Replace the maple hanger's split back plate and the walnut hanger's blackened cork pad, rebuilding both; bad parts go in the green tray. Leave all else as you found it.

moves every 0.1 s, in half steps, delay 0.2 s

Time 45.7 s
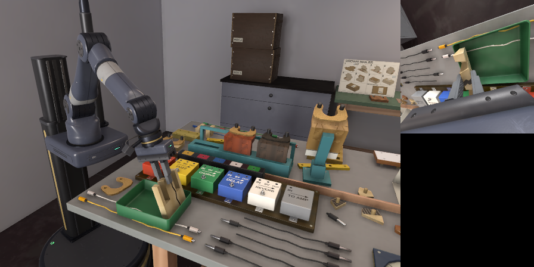C523 R474618429527596489412529538024e409525494

R486506509
R482512510500500500524
R480518509
R480524509500500500520
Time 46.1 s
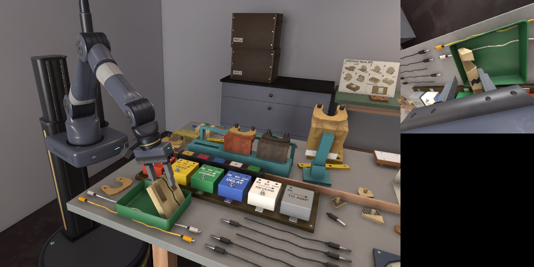C523 R472620430527596489412529538060e408524495

R480528509
R480532509
R484532508
R487534506
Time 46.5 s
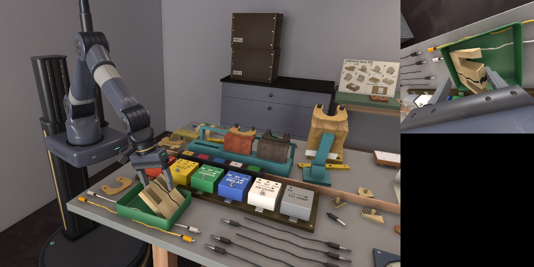C523 R468627432527596489412529538080e407524494

R489534504
R489530504
R489524506
R491516505
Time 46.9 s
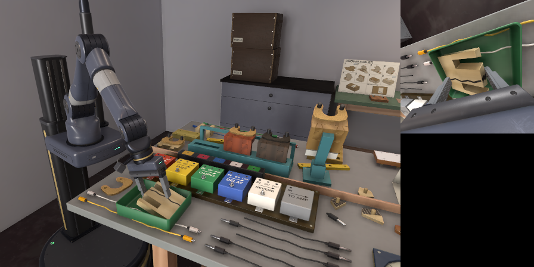C523 R466635433527596489412529538080e408526492

R491508505
R493500504
R495498504
hold
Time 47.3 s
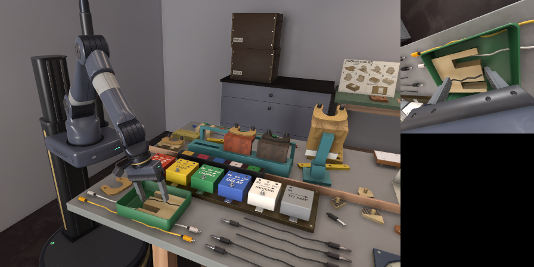C523 R464637434527596489412529538080e408527492

hold
R498498501
R498488501e500490500
R498472501e500472500
R498458501e500460500
R498456501e500458500
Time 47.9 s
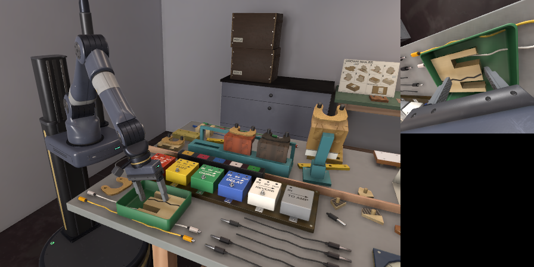C523 R464635434527596489412529538080e408524492

R498460501e500458500
R498472501e502470499
hold
hold
